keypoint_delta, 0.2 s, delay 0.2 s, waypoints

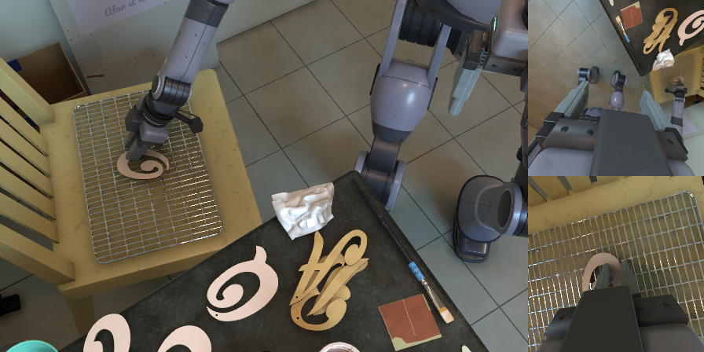R -292 1062 670, -52 85 -12, -22 0 98, 20. L 245 493 359, 0 100 0, -97 0 25, 94. Camera 1515, -1 87 49, 100 1 0

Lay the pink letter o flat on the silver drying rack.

R500502500505500489499500511 L499500500
